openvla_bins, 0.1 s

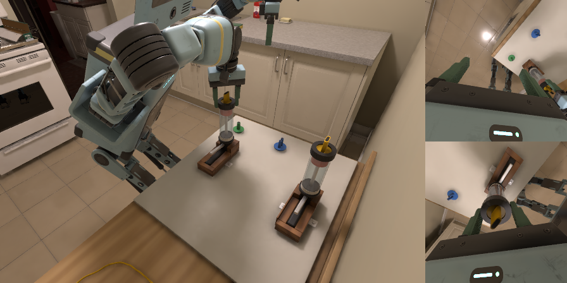R 47 -132 796, 4 76 65, -99 10 -7, 59. L 217 -402 900, 4 77 64, -21 63 -74, 110. Base. Camera 657, -4 -76 -64

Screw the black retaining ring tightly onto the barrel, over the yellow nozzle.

128 128 128 127 101 104 171 128 128 128 128 128 128 255 128 128 128
